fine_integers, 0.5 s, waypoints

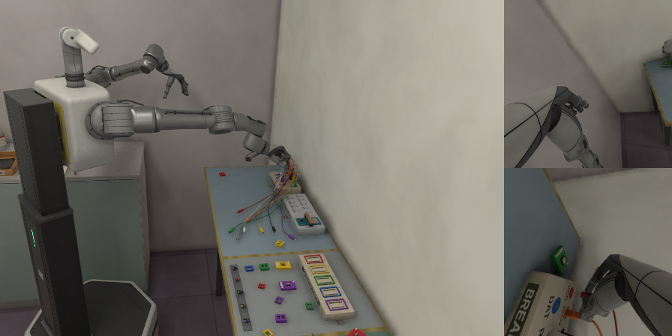R 897 -329 67, 30 -73 -61, 93 37 2, 0, tips 18 41 122, 19 61 124, 7 49 67, -11 47 60. L 637 224 334, 0 0 -100, -100 0 0, 104, tips 9 10 133, 25 -112 135, 7 -113 135, -11 -113 131. Base. Camera -524 -1474 901, 65 63 -42, 72 -70 5
89719,-32886,6677,13015,18956,-6177,0,1808,4067,12172,1929,6149,12354,721,4864,6715,-1141,4717,6044,63655,22404,33423,22204,-22206,-28,10370,877,991,13309,2490,-11246,13484,652,-11256,13531,-1135,-11319,13130,0,0,0

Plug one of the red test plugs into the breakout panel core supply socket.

89719,-32886,6077,12997,19021,-6242,0,2304,5053,11792,1991,5179,11959,720,4781,6782,-1135,4619,6034,63585,22363,33451,22211,-22212,-17,10370,877,991,13309,2492,-11246,13485,653,-11256,13531,-1135,-11319,13130,13,71,10
